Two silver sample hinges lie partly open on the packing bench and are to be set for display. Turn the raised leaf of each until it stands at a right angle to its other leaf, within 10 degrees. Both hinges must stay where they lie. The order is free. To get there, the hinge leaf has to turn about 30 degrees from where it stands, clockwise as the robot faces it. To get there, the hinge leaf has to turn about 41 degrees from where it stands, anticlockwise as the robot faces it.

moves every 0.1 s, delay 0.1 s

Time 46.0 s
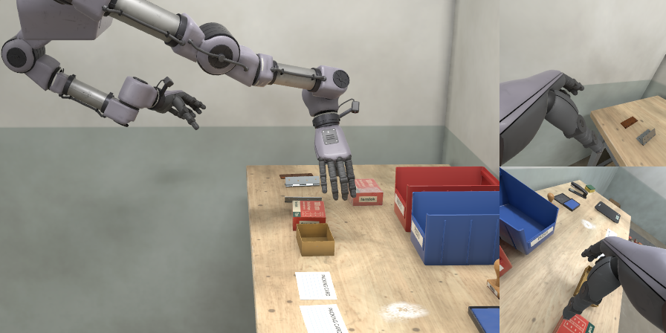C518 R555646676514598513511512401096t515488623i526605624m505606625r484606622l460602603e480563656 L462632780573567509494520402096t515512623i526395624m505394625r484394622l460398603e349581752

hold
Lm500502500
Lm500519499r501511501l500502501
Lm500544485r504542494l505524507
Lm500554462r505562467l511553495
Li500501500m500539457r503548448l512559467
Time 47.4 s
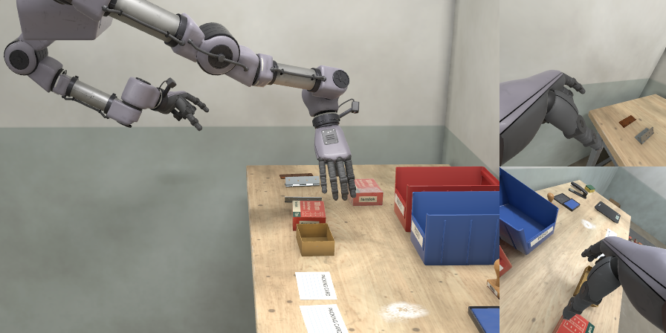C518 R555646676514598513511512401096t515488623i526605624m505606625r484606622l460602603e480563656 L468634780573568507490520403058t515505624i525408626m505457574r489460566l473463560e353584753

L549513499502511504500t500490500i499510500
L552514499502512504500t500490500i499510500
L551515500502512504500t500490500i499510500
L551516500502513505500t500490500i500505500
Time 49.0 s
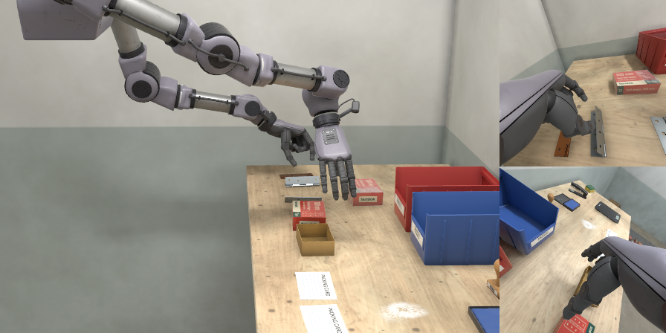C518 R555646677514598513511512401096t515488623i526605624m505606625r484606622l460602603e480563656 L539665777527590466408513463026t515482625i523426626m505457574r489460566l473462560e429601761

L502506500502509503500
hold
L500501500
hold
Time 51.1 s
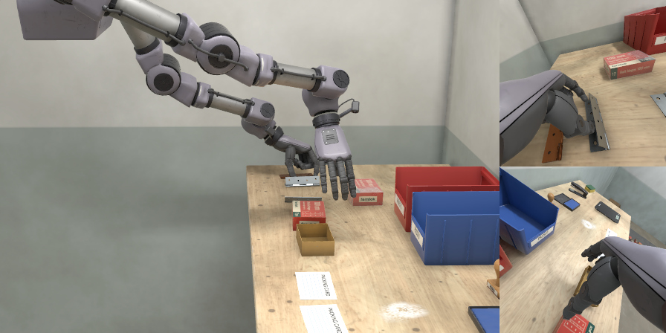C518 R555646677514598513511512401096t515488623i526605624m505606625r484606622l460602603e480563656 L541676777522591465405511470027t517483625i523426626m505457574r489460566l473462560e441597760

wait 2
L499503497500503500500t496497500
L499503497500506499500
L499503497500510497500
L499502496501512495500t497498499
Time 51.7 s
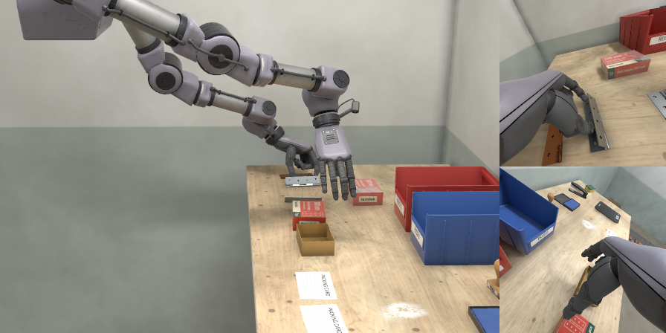C518 R555646676514598513511512401096t515488623i526605624m505606625r484606622l460602603e480563656 L541676776520591463403512477025t516481625i523426626m505457574r489460566l473462560e443596762

L499502496501513494500
L498502496500513494500
L498502497500512495500t497499500
L499502497500510496500
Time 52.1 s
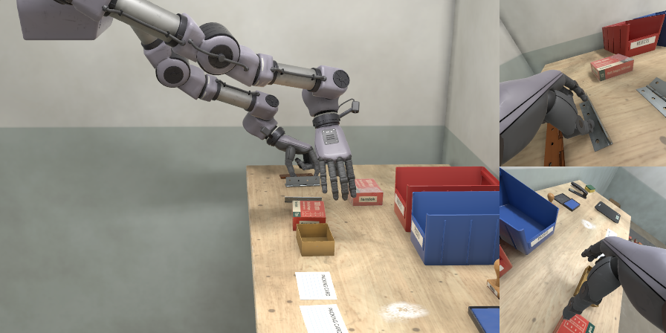C518 R555646677514598513511512401096t515488623i526605624m505606625r484606622l460602603e480563656 L541676775520589460402519494024t516480624i523425626m505457574r489460566l473462560e448592766

L499502497500506498500t496501501
L499502498500503499500
hold
Lt496502501
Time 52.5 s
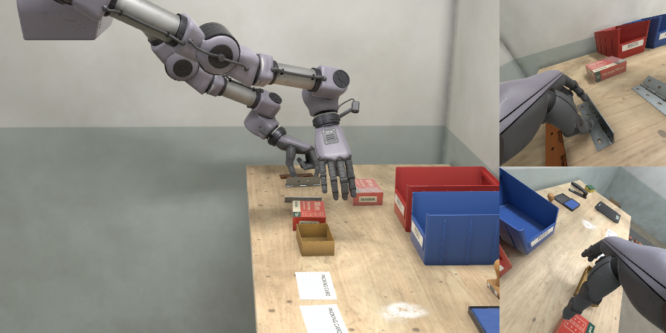C518 R555646677514598513511512401096t515488623i526605624m505606625r484606622l460602603e480563656 L542676775519589459402520500023t515479624i523426626m505457574r489460566l473462560e453588767

L497503498500501500500t496503500
hold
Lt496505500
hold
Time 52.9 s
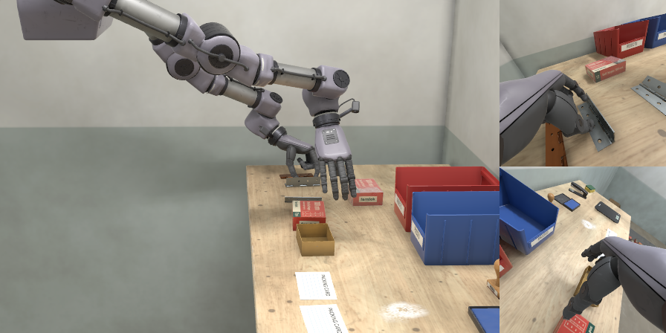C518 R555646677514598513511512401096t515488623i526605624m505606625r484606622l460602603e480563656 L541676775518589459402520501023t515479624i523426626m505457574r489460566l473462560e453588768

Lt497506501
hold
L497502499t497508500
L497498500500495500500t497510500i500497500
L496490500501492499500t497511500
L496478495507498497500
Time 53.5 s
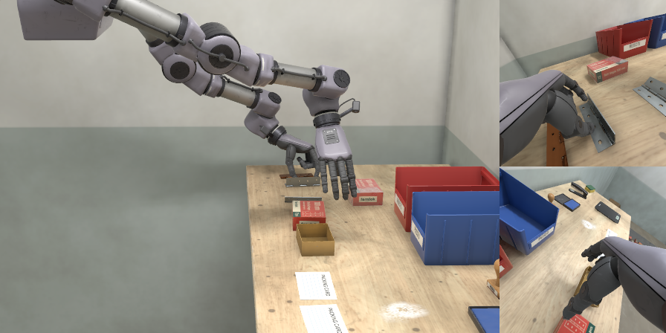C518 R555646676514598513511512401096t515488623i526605624m505606625r484606622l460602603e480563656 L541674775520589460402520495033t512488625i523423626m505457574r489460566l473462560e445593767

L499469491513507495500t502498500
L500471485518514493500t503495500
L498482480520518493500
L497489473522520493500
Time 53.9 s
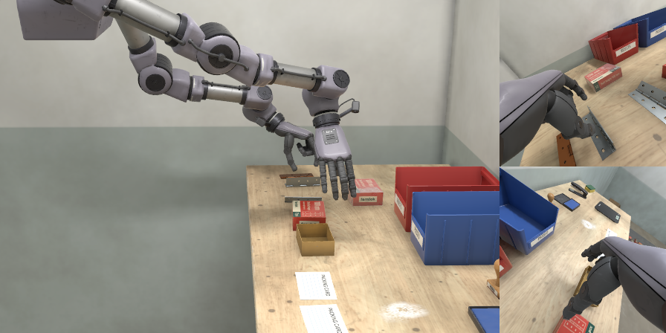C518 R555646676514598513511512401096t515488623i526605624m505606625r484606622l460602603e480563656 L540664770523595478405527517031t514485625i523423626m505457574r489460566l473462560e433599764

L497492470522520493500
L496496464522520494500
L496499461521520494500
L495502455520520494500
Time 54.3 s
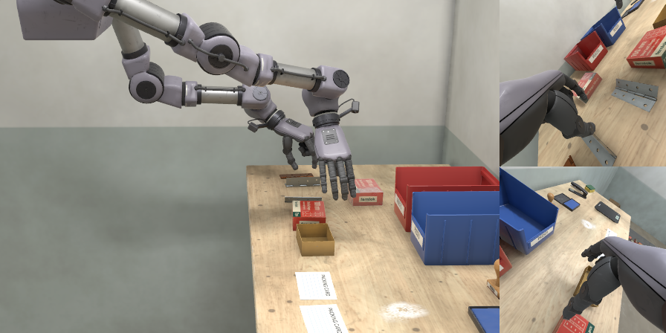C518 R555646676514598513511512401096t515488623i526605624m505606625r484606622l460602603e480563656 L539662757530596502418525552030t515485625i523423626m505457574r489460566l473462560e429603753

L494504453519518494500
L495506454516515495500
L496508461512511497500
L498508471507507498500
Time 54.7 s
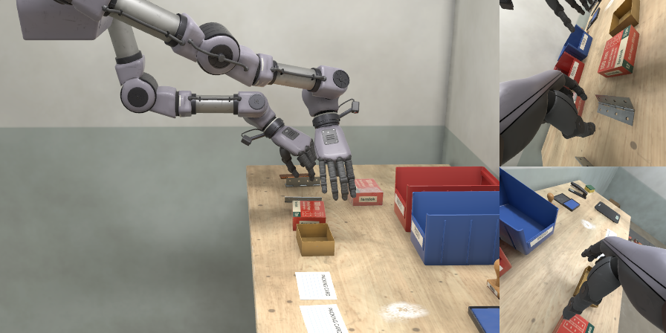C518 R555646676514598513511512401096t515488623i526605624m505606625r484606622l460602603e480563656 L537664739538591516433515573030t515485625i523423626m505457574r489460566l473462560e427605737

L499508479503503499500
L499506491
L500503497500500500500
hold
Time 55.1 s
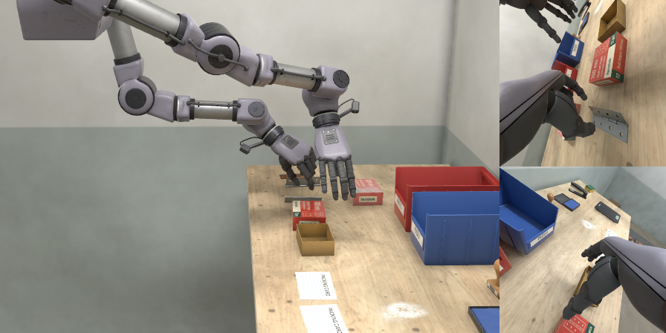C518 R555646676514598513511512401096t515488623i526605624m505606625r484606622l460602603e480563656 L537666734539590518435514575030t515485625i523423626m505457574r489460566l473462560e427605733

hold
hold
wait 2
L501507501
L502513501500499500500
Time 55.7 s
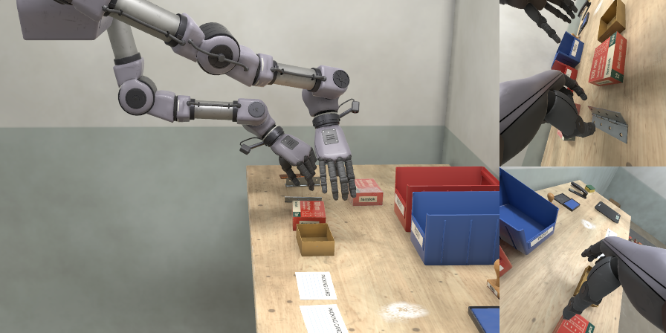C518 R555646676514598513511512401096t515488623i526605624m505606625r484606622l460602603e480563656 L537667734539590517435514575030t515485625i523423626m505457574r489460566l473462560e427605733

L502518501
L501520500
L500517500500499500500
L500513500
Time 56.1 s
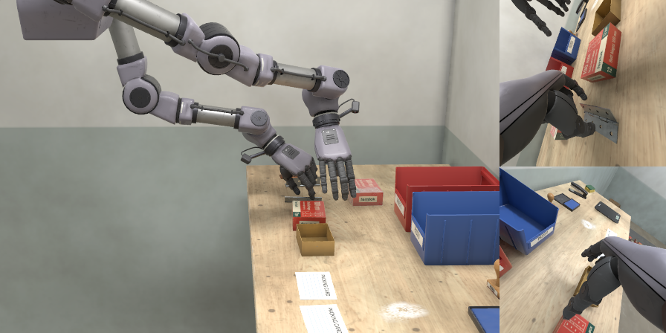C518 R555646676514598513511512401096t515488623i526605624m505606625r484606622l460602603e480563656 L538675734539590518434514574030t515485625i523423626m505457574r489460566l473462560e430605733

L500507499
L500503500
hold
L500502499
Lt501500500
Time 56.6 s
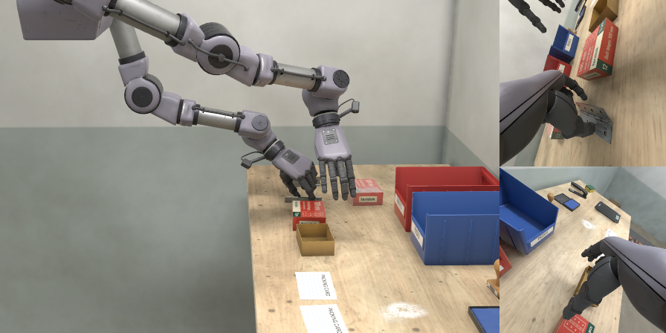C518 R555646676514598513511512401096t515488623i526605624m505606625r484606622l460602603e480563656 L538676734539590518434514574030t514484624i523423626m505457574r489460566l473462560e431605733

hold
L499502500t502499500
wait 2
L500502500498498501500t502499500
L501503501497494502500
L502503501495491503500t503499500
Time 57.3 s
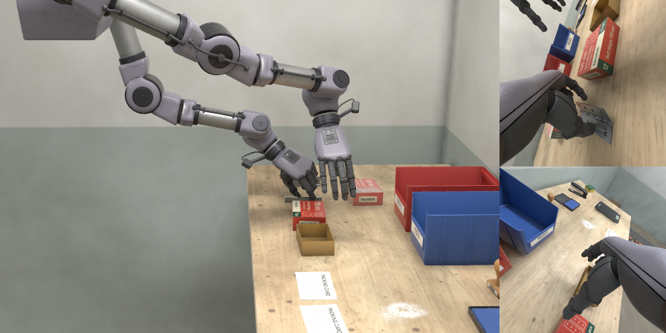C518 R555646677514598513511512401096t515488623i526605624m505606625r484606622l460602603e480563656 L538676734537591518431514571030t514484624i523423626m505457574r489460566l473462560e432604733

L502502502493489503500
L502502503490488502500
L501501504489488501500
L501501504488488500500
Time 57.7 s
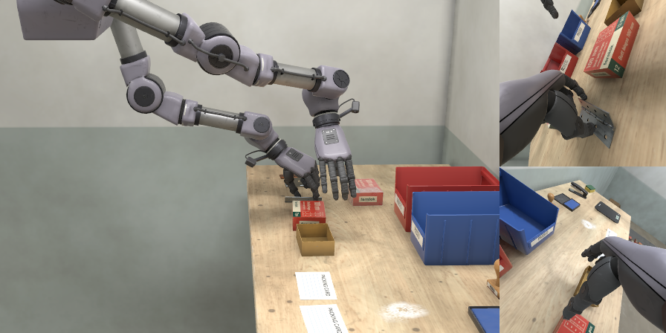C518 R555646677514598513511512401096t515488623i526605624m505606625r484606622l460602603e480563656 L539676736531594513420519557030t514484624i523423626m505457574r489460566l473462560e432604733

L500501504488489499500
L500502503489490499500t504499501i500501500
L500502503492492500500
L499503501495495501500
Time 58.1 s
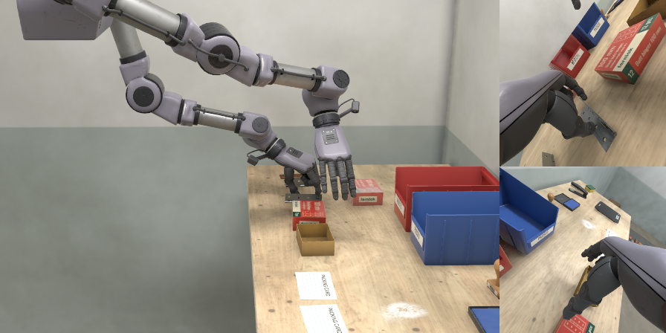C518 R555646677514598514511512401096t515488623i526605624m505606625r484606622l460602603e480563656 L540675737531595505413526543028t515483624i523423626m505457574r489460566l473462560e432604735

L499503500497497501500
hold
Lt502501500
Lt502502500
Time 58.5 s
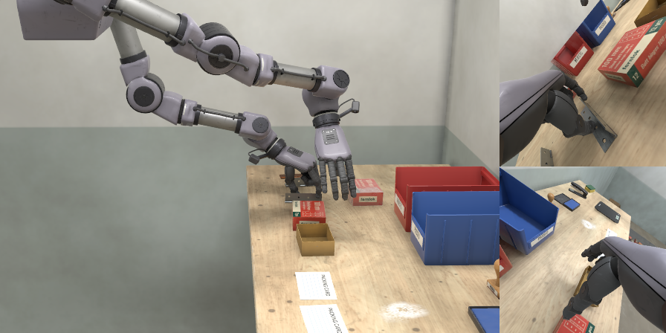C518 R555646677514598513511512401096t515488623i526605624m505606625r484606622l460602603e480563656 L540675737530595503412526540027t516482624i523423626m505457574r489460566l473462560e432604735

Lt501502500
hold
Lt501503500
Lt500503500
hold
L498502499t500505501i500499500
L498495499t500509501i500495500
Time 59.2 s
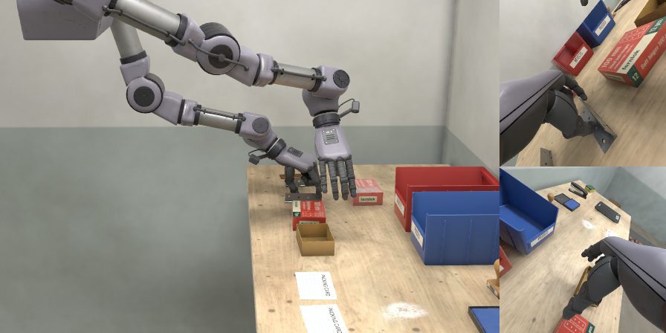C518 R555646676514598513511512401096t515488623i526605624m505606625r484606622l460602603e480563656 L540675737530595503412526540028t516483624i523423626m505457574r489460566l473462560e432604735

L498485500499502500500t500514500i501492500
L499469500500504499500t500513499i501490500
L499457501500506499500t499509499i501489500
L494452503500506500500t499507500i501490500
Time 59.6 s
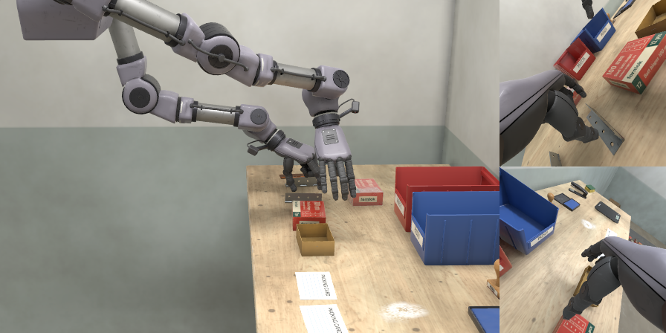C518 R555646676514598513511512401096t515488623i526605624m505606625r484606622l460602603e480563656 L539664737531595502414527544049t515498624i524412626m505457574r489460566l473462560e428605735

L488456508500505501500
L479464516500504500500
L471474523499503500500
L467485525
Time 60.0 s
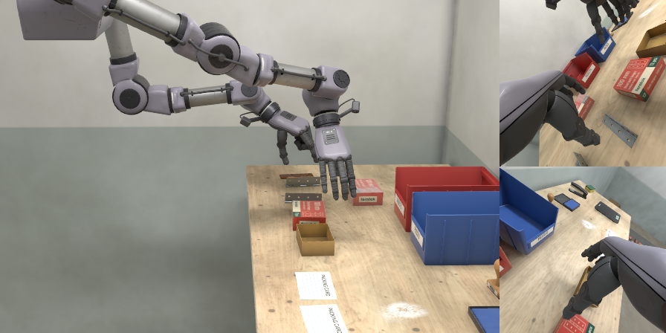C518 R555646676514598514511512401096t515488623i526605624m505606625r484606622l460602603e480563656 L530648744530595500417527549057t515503624i525406626m505457574r489460566l473462560e418606743

L471491522
L481496515
L490498508
L497500503
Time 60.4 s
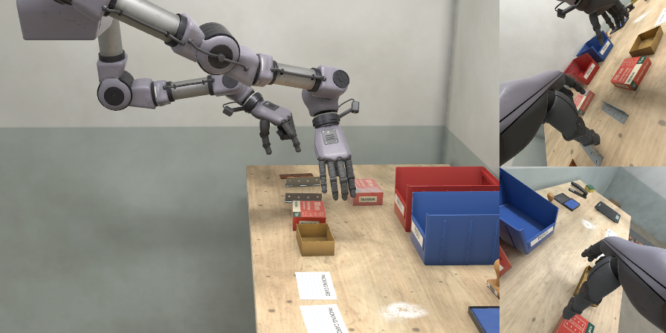C518 R555646676514598514511512401096t515488623i526605624m505606625r484606622l460602603e480563656 L523646749530595499417527549057t515503624i525406626m505457574r489460566l473462560e409606752

L499500501
hold
hold
hold
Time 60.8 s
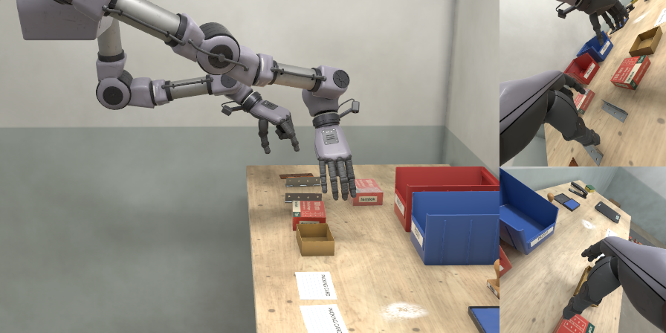C518 R555646676514598513511512401096t515488623i526605624m505606625r484606622l460602603e480563656 L522646750530595499417527549057t515503624i525406626m505457574r489460566l473462560e409606753

hold
hold
hold
hold
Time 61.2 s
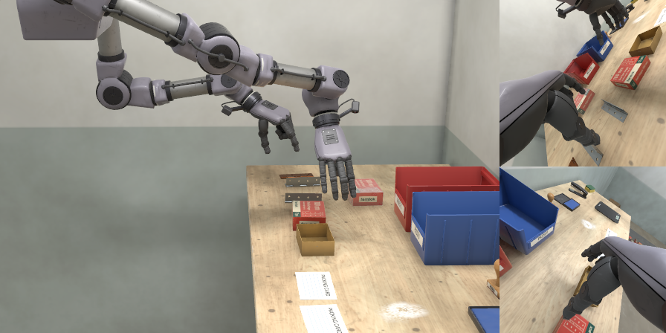C518 R555646676514598513511512401096t515488623i526605624m505606625r484606622l460602603e480563656 L522646750530595499417527549057t515503624i525406626m505457574r489460566l473462560e409606753

hold
hold
hold
hold
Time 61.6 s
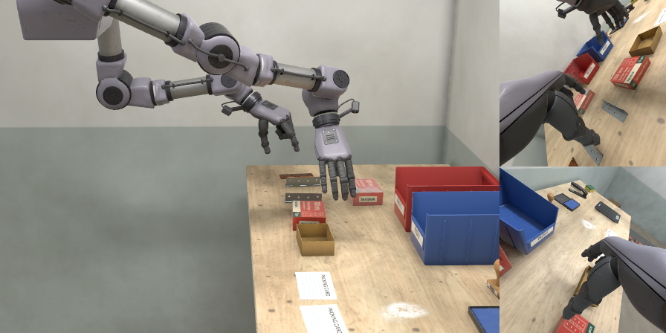C518 R555646676514598513511512401096t515488623i526605624m505606625r484606622l460602603e480563656 L522646750530595499417527549057t515503624i525406626m505457574r489460566l473462560e409606753

done
